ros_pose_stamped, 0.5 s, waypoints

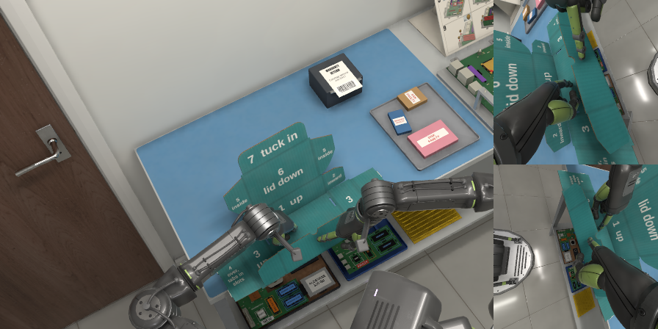R 383 -52 905, -21 -32 -92, 50 78 -39, 0, tips 32 82 89, 21 150 88, 5 40 64, -10 37 59, -22 38 55. L 461 160 881, 0 38 -93, -57 76 31, 0, tips 32 -78 94, 26 -124 115, 6 -40 64, -10 -37 59, -22 -37 55. Base. Camera -195 181 2231, 56 -1 -83, -20 -97 -13
right_pose: {position: {x: 0.3831, y: -0.0516, z: 0.9046}, orientation: {x: -0.278, y: -0.940, z: 0.188, w: 0.058}}
right_gripper: {position: 0.0000}
right_thumb: {thumb_x: 0.0318, thumb_y: 0.0817, thumb_z: 0.0895}
right_index: {index_x: 0.0213, index_y: 0.1497, index_z: 0.0884}
right_middle: {middle_x: 0.0052, middle_y: 0.0405, middle_z: 0.0641}
right_ring: {ring_x: -0.0098, ring_y: 0.0375, ring_z: 0.0586}
right_little: {little_x: -0.0222, little_y: 0.0377, little_z: 0.0546}
left_pose: {position: {x: 0.4614, y: 0.1596, z: 0.8815}, orientation: {x: -0.293, y: 0.936, z: 0.184, w: 0.058}}
left_gripper: {position: 0.0000}
left_thumb: {thumb_x: 0.0322, thumb_y: -0.0784, thumb_z: 0.0944}
left_index: {index_x: 0.0261, index_y: -0.1240, index_z: 0.1145}
left_middle: {middle_x: 0.0057, middle_y: -0.0403, middle_z: 0.0639}
left_ring: {ring_x: -0.0097, ring_y: -0.0373, ring_z: 0.0591}
left_little: {little_x: -0.0220, little_y: -0.0371, little_z: 0.0547}
base: {forward: 0.0000, left: 0.0000, turn_left: 0.000}

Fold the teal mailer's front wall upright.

right_pose: {position: {x: 0.4002, y: -0.0452, z: 0.9113}, orientation: {x: -0.291, y: -0.908, z: 0.286, w: 0.092}}
right_thumb: {thumb_x: 0.0317, thumb_y: 0.0818, thumb_z: 0.0892}
right_index: {index_x: 0.0365, index_y: 0.1489, index_z: 0.0885}
right_middle: {middle_x: 0.0052, middle_y: 0.0397, middle_z: 0.0643}
right_ring: {ring_x: -0.0099, ring_y: 0.0375, ring_z: 0.0586}
right_little: {little_x: -0.0221, little_y: 0.0376, little_z: 0.0548}
left_pose: {position: {x: 0.4560, y: 0.1633, z: 0.8720}, orientation: {x: -0.283, y: 0.935, z: 0.211, w: 0.047}}
left_thumb: {thumb_x: 0.0327, thumb_y: -0.0783, thumb_z: 0.0944}
left_index: {index_x: 0.0359, index_y: -0.0968, index_z: 0.1246}
left_middle: {middle_x: 0.0057, middle_y: -0.0403, middle_z: 0.0638}
left_ring: {ring_x: -0.0096, ring_y: -0.0374, ring_z: 0.0593}
left_little: {little_x: -0.0217, little_y: -0.0371, little_z: 0.0551}
base: {forward: 0.0000, left: -0.0001, turn_left: 0.000}
